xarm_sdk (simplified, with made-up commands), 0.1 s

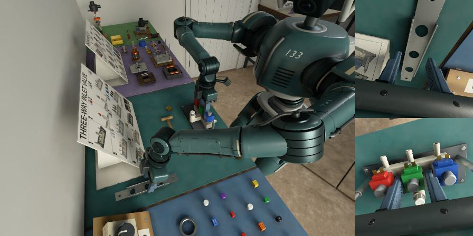R 336 -84 71, 1 0 -100, 1 100 0, 39. L 649 147 32, 34 0 -94, 1 100 0, 44. Base. Camera 636 442 617, -22 -67 -71, -94 34 -3
right.set_servo_cartesian([335.7, -83.9, 70.5, -179.9, 0.5, 179.5])
right.set_gripper_position(301)
left.set_servo_cartesian([649.0, 146.8, 32.4, 179.9, 19.9, 179.5])
left.set_gripper_position(343)
base.move(0.0, 0.0, 0.0)

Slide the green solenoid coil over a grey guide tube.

right.set_servo_cartesian([335.6, -84.1, 70.5, -179.8, 0.4, 179.5])
right.set_gripper_position(324)
left.set_servo_cartesian([654.7, 146.7, 18.9, 179.9, 19.9, 179.5])
